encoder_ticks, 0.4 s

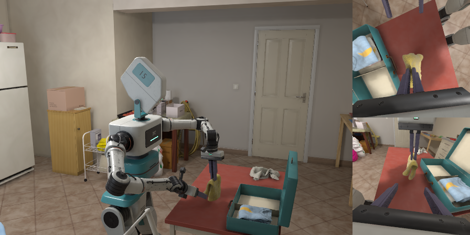R joints 66 58 -93 118 98 -21 -36, 417 -34 141, 21 82 -53, 97 -25 0, 90. L joints 87 41 -88 107 84 -88 -35, 459 156 166, 9 -2 -100, -98 19 -9, 8. Torso joints 389. Base. Camera 879 -1539 895, -35 91 -21, 93 36 0
2804,2712,987,3392,3168,1808,1640,90,3040,2509,1045,3266,3000,1050,1655,8,389,0,0,2048

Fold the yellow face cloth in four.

2804,2712,987,3392,3167,1808,1640,90,3047,2511,1061,3242,3008,1035,1763,5,389,0,0,2048
